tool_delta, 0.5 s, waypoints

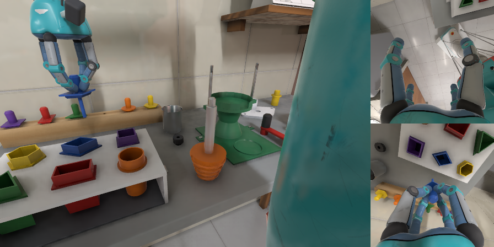R -202 69 317, -1 100 0, -100 -1 0, 9, tips 0 -10 123, 12 0 123, 0 13 123, -11 0 123. L -342 -86 -31, 0 100 0, 56 0 83, 126, tips 0 73 123, 73 0 123, 0 -73 123, -73 0 123. Base. Head -56 25. Camera 243, 0 43 90, 100 0 0

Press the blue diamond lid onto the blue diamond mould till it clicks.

R550487501500500541491t500527480i466500471m500464470r533500472 L500500500 B500500500
